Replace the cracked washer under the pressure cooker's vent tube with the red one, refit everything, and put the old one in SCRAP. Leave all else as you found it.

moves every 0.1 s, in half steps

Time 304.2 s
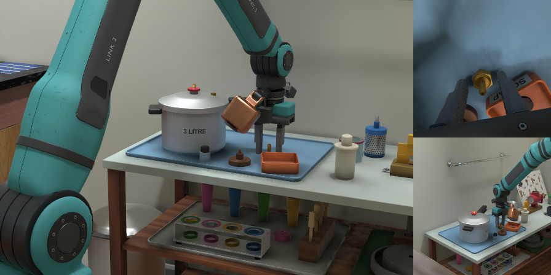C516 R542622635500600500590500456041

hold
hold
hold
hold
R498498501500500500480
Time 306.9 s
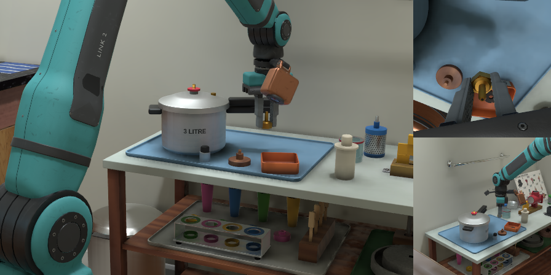C516 R540603636500600500593500536025

R491480505502454499500
R490480503502454499500
R490480503500456500500
R488480504500456500500
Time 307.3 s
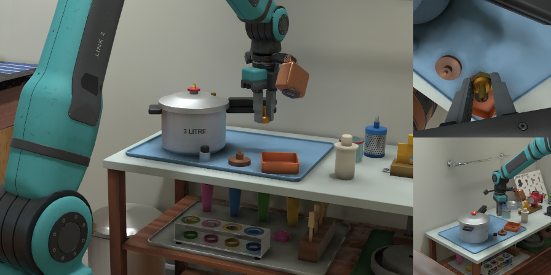C516 R538600637500600500579500561025

R489482506500456500500
R488482504500456500500
R488482504500456500500
R488484504500456500500
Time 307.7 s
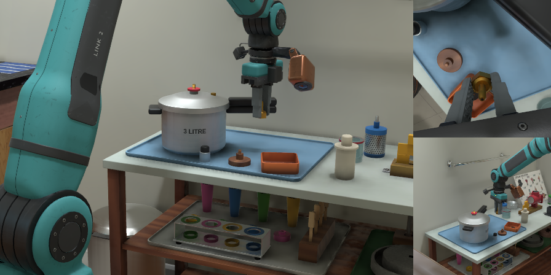C516 R537597638500600500558500581025

R488484504502454499500
R488484504502454499500
R487484505500456500500
R487486505500456500500
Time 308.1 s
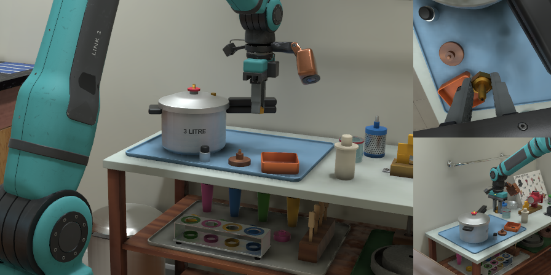C516 R535595639500600500532500595025

R489486506500456500500
R488486504502456499500
R488484504500456500500
R487486505500456500500
